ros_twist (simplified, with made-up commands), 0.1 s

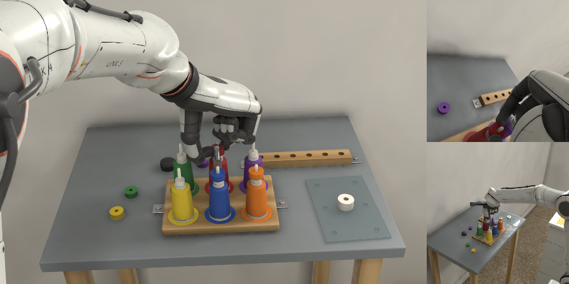R 673 -167 92, 2 -3 -100, 66 -75 3, 7, tips 25 46 154, 25 85 156, 9 64 89, -14 61 79, -31 60 72. Camera -87 -207 627, 83 6 -55, 4 -100 -5

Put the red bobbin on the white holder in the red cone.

twist: {linear: {x: 0.000, y: 0.000, z: 0.000}, angular: {x: 0.00, y: 0.00, z: 0.00}}
gripper: {position: 0.000}
thumb: {thumb_x: -0.008, thumb_y: -0.024, thumb_z: 0.012}
index: {index_x: -0.001, index_y: 0.020, index_z: 0.007}
middle: {middle_x: 0.000, middle_y: 0.000, middle_z: 0.000}
ring: {ring_x: 0.000, ring_y: 0.000, ring_z: 0.000}
little: {little_x: 0.000, little_y: 0.000, little_z: 0.000}
